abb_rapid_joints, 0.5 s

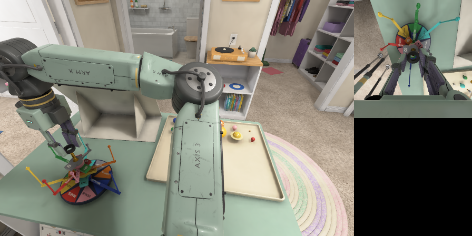R joints 18 115 -77 101 -63 97 19, 590 287 184, 0 0 -100, 93 -36 0, 29. Torso joints 540. Base. Camera 242 -6 533, 79 -6 -61, -7 -100 0
MoveAbsJ [18.0,114.9,-76.5,100.7,-62.8,97.3,18.8], vmax, fine, tool0;
g_MoveTo 29.5;
Set_torso [539.7];
Set_base [0.0,0.0,0.0];

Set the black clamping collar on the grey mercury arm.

MoveAbsJ [18.2,114.2,-77.2,101.7,-63.5,96.4,19.1], vmax, fine, tool0;
g_MoveTo 24.9;
Set_base [-0.1,-0.2,0.0];
